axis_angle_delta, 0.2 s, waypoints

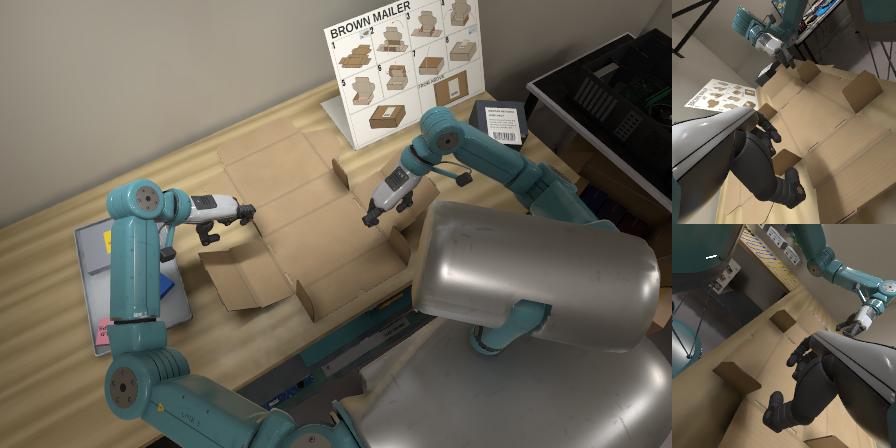R 433 -115 100, 1 2 -100, 1 100 2, 28, tips 16 17 107, 16 77 107, 6 44 74. L 569 178 117, -1 -7 -100, 1 100 -7, 29, tips 16 -17 107, 16 -77 108, 6 -43 75. Base. Camera 81 219 913, 42 -25 -87, -53 -85 -1

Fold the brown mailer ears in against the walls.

right position: -3.7 -2.3 0.8; rotation: 0.70 0.71 0.03 0.9; gripper: 2.9; thumb: 0.0 0.0 -0.1; index: 0.0 0.0 0.0; middle: 0.0 0.0 0.0
left position: 4.5 -3.1 -0.1; rotation: 0.96 -0.29 0.00 1.4; gripper: 2.9; thumb: 0.0 0.0 0.0; index: 0.0 0.0 0.0; middle: 0.0 -0.1 0.0
base: 0.0 0.0 0.0
